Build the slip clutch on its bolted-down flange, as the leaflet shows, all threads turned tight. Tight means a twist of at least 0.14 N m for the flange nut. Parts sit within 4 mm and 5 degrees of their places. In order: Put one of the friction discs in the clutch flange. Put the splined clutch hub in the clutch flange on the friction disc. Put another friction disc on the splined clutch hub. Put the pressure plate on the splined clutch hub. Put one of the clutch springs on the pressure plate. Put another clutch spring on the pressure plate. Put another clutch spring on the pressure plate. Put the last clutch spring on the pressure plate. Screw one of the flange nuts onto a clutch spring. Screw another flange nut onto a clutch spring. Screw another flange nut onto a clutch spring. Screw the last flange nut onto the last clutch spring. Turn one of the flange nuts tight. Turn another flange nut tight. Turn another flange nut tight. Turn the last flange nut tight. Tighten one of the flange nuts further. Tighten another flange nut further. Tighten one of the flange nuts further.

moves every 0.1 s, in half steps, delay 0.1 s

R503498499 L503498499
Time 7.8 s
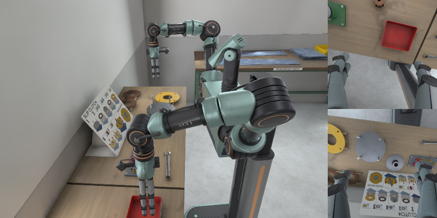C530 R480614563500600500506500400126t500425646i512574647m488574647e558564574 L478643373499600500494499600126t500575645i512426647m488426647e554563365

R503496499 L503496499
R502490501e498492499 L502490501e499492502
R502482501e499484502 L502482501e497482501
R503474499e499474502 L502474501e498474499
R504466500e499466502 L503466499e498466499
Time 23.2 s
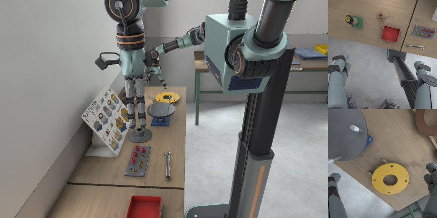C530 R476663624500600500430500572126t500410635i512589636m488589636e548576604 L478565373500600500494500600126t500575645i512426647m488426647e554485365

hold
hold
B499498502
B496493507
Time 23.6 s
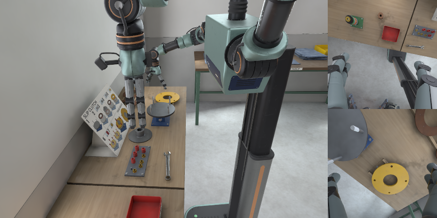C530 R476663623500600500430500572126t500409635i512590636m488590636e548576604 L478565373500600500494500600126t500575645i512426647m488426647e554485365

B491485514
B487477522
B483469530
B479462537
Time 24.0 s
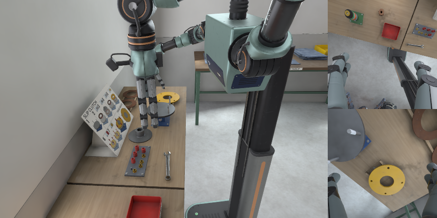C530 R472663625500600501427499568126t500409635i512590636m488590636e546575609 L486566375500600501489499599126t500575645i512426647m488426647e561485370

B475455542
B472449549
B471444553
B469441557
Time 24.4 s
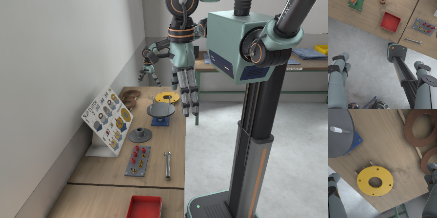C530 R462663631500600501419500558126t500409635i512590636m488590636e538576624 L509565385499600501476499597126t500575645i512426647m488426647e582485388

B469440557
B468439559
B468437560
B468439559
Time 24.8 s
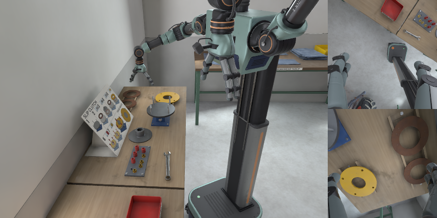C530 R447663637500600500410500543126t500409635i512590636m488590636e522576642 L535565403499600500460499592126t500575645i512426647m488426647e607485418

B468439558
B469442555
B472447551
B475453546
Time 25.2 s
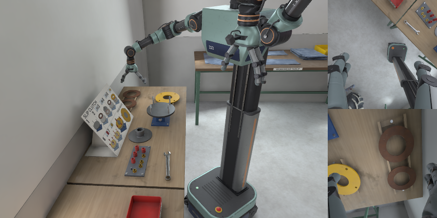C530 R431663640500600500404500527126t500409635i512590636m488590636e505576658 L558565424499600500445499583126t500575645i512426647m488426647e626485451

B478458540
B481465534
B484472528
B488480520
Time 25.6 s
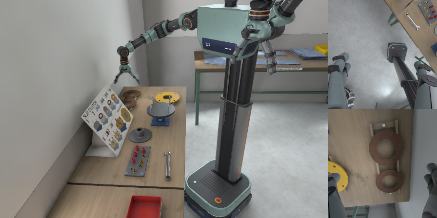C530 R420663640500600500401500516126t500409635i512590636m488590636e490576667 L571565440499600500436500577126t500575645i512426647m488426647e637486476

B493487512
hold
hold
hold
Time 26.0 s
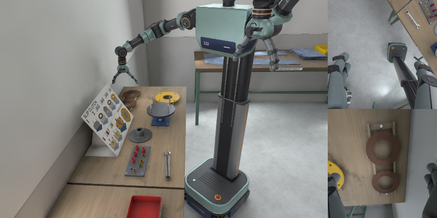C530 R417663640500600500401500513126t500409635i512590636m488590636e485576669 L574565445499600500433500575126t500575645i512426647m488426647e639486485

hold
hold
hold
hold
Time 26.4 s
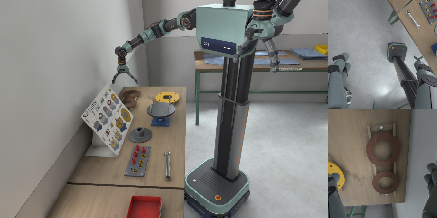C530 R417663639500600501401500513126t500409635i512590636m488590636e485576669 L574566444499600500433499575126t500575645i512426647m488426647e639485485

hold
hold
hold
R502514496
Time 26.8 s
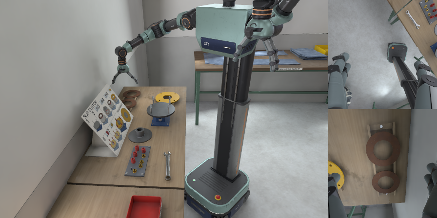C530 R417663639500600500401500513126t500409635i512590636m488590636e485576669 L574565444499600500433500575126t500575645i512426647m488426647e639485485

R500534496
R499562493500498500500
R497582489500496500500
R496592487
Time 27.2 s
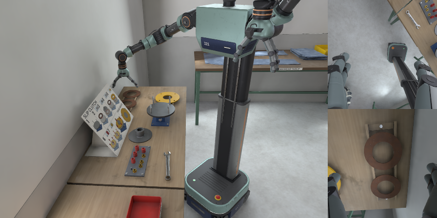C530 R417673638500600500401500512126t500409635i512590636m488590636e487587665 L574565444499600500433500575126t500575645i512426647m488426647e639485485

R497590485502496501500
R499568488
R500544491
R502520496
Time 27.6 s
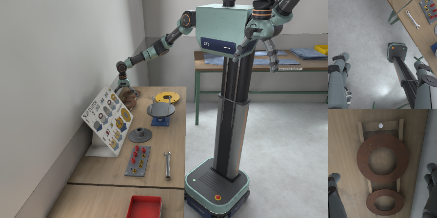C530 R416690635501600500401500510126t500409635i512590636m488590636e489603651 L574565444499600500433500575126t500575645i512426647m488426647e639485485

hold
hold
hold
hold
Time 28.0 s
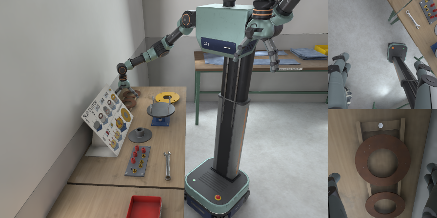C530 R416692635500600501401500510126t500409635i512590636m488590636e488605649 L574565444499600500433500575126t500575645i512426647m488426647e639485485

hold
hold
R500496500
hold
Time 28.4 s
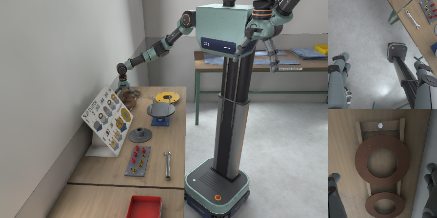C530 R415692635500600501401500510126t500409635i512590636m488590636e488605649 L574565444499600500433500575126t500575645i512426647m488426647e639485485

R502498501
hold
hold
R502512501
R504528502498500499500
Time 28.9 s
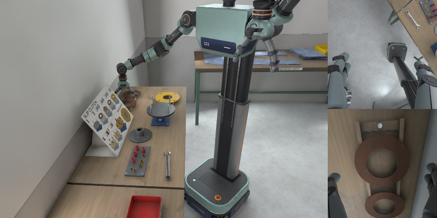C530 R415692635500600501401500510126t500409635i512590636m488590636e488605649 L574565444499600500433500575126t500575645i512426647m488426647e639485485

R503542504
R503550504
R504548502
R503534499
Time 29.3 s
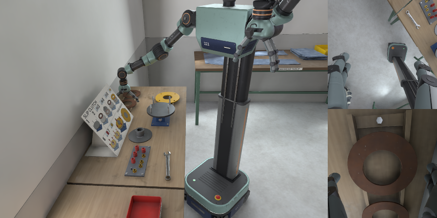C530 R415702635501600500401501510126t500409635i512590636m488590636e486607642 L574565444499600500433500575126t500575645i512426647m488426647e639485485

R503516499
hold
hold
hold
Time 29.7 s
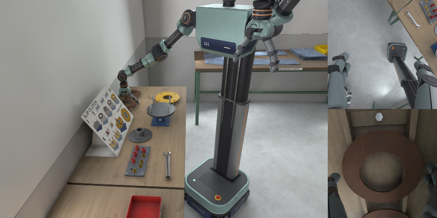C530 R415706635501600500401501510126t500409635i512590636m488590636e485608637 L574565444499600500433500575126t500575645i512426647m488426647e639485485

hold
hold
Rt500507505i500491506m500491506
Rt500510507i500487508m500487508
Rt500510507i500487508m500487508
